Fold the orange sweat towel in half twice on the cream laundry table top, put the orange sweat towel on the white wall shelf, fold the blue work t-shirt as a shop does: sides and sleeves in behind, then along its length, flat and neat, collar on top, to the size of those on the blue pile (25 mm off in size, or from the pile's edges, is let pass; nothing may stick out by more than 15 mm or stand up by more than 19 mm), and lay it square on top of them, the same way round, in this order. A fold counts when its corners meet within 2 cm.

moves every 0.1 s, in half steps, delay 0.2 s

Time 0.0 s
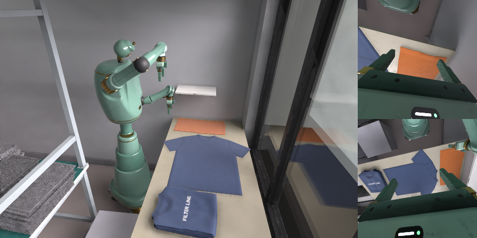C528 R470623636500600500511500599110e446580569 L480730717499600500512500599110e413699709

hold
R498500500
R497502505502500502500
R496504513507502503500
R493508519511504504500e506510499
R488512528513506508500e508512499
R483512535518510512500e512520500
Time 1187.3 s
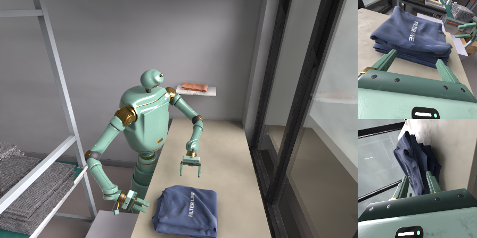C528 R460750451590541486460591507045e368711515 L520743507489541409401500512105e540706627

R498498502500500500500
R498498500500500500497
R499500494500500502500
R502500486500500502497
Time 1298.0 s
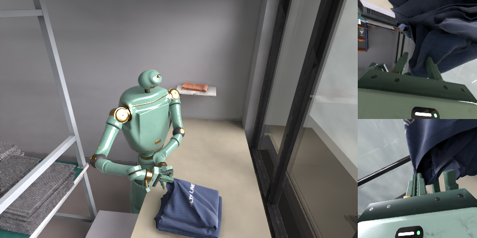C528 R495722475591539515460591507002e382709502 L488734474534521408594500535040e502712589

L500498502500500500490
hold
hold
L498498500500500500490
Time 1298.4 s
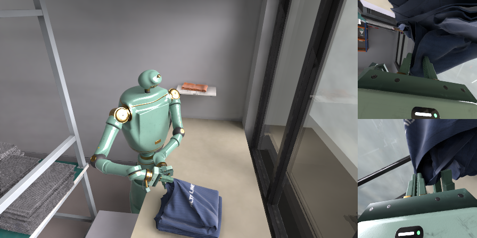C528 R495722475591539515460591507002e382709502 L488734474534521408594500534030e502712589

hold
hold
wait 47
L500500502500500500490
hold
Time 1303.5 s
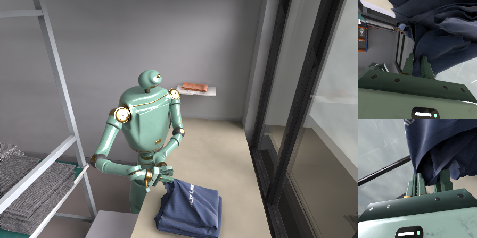C528 R495722475591539515460591507002e382709502 L488734474534521408594500535020e502712589

hold
L500498500
hold
hold
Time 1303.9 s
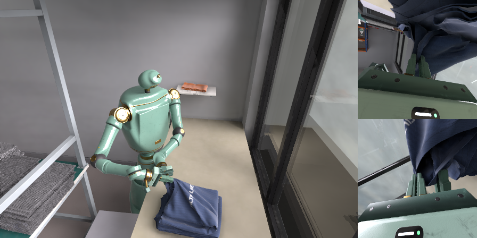C528 R495722475591539515460591507002e382709502 L488734474534521408594500535010e502712589

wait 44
L500500500500500500495
L500500500500500500495
L498498502500500500495
L498498502
hold
hold
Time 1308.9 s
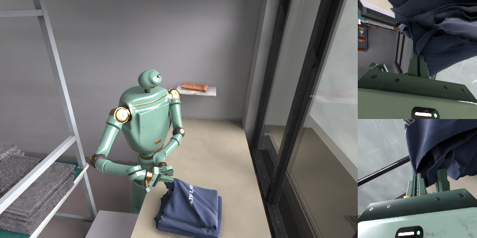C528 R495722475591539515460591507002e382709502 L488734474534521408594500535004e502712589

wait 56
R500498500500500500510
R500500500500500500506
hold
hold
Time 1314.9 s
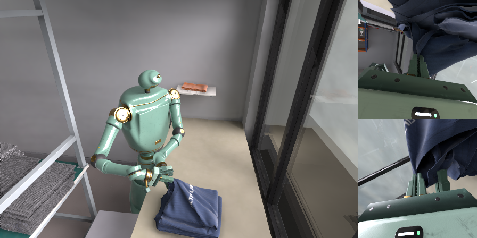C528 R495722475591539515460591507006e382709502 L488734474534521408594500535004e502712589

R500500502500500500507
hold
hold
hold
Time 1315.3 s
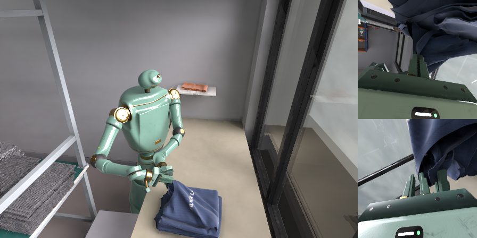C528 R495722475591539515460591507013e382709502 L488734474534521408594500535004e502712589

hold
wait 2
R490500497
R480500491
R470498486
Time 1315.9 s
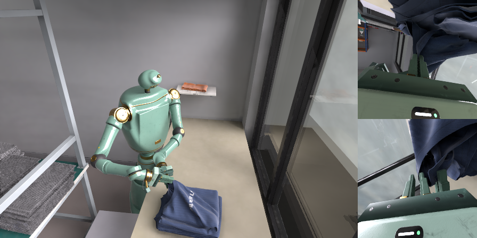C528 R494723475591539515460591507013e381709502 L488734474534521408594500535004e502712589

R461500483500500500503 L500498502
R455502480 L501498504
R453502481e468484505 L501498506
R455504484e470486504 L501496506
